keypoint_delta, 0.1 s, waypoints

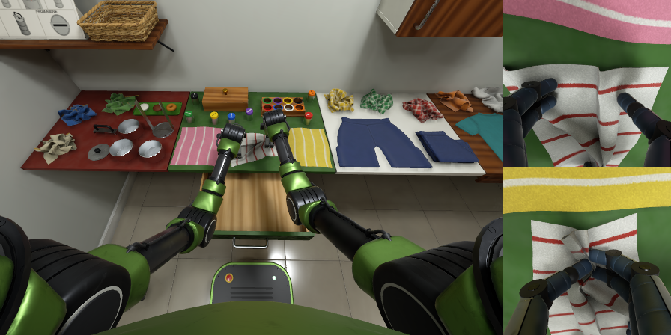R 84 738 614, 0 100 0, 0 0 -100, 0, tips 0 -3 141, 12 10 144, -12 11 145. L -68 741 589, 0 99 16, 0 -16 99, 72, tips 0 45 145, 12 -43 147, -12 -44 146. Base. Head 0 57. Camera 1565, 0 84 54, 100 0 0

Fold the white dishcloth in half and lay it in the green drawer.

R499500499502500502502500502t500515491i500488495m500487494 L499503494500500501500499490t500500500i500491500m500498500 B499500500 E504503
